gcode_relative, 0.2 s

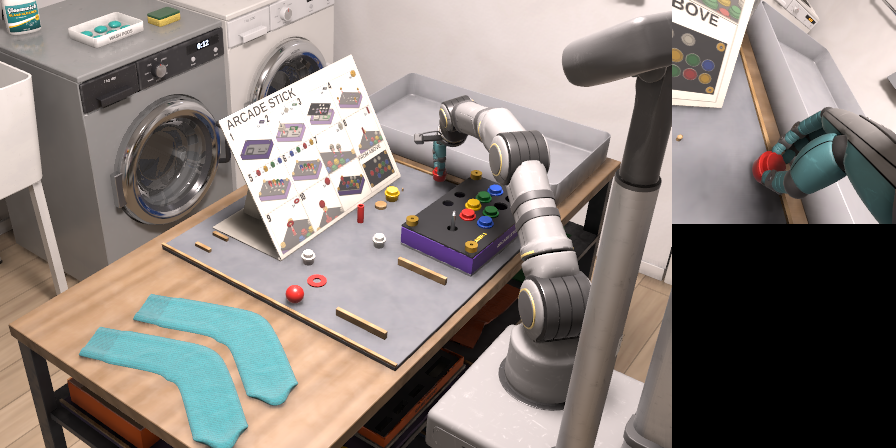R 530 -418 56, 0 0 -100, 61 -79 0, 19, tips 13 23 104, 18 54 105, 4 55 105. Base. Camera -305 1063 1023, 50 -66 -55, -79 -61 1

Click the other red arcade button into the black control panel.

G91 G1 X-17.0 Y6.2 Z35.3 A0.0 B0.0 C-0.5 S3.7
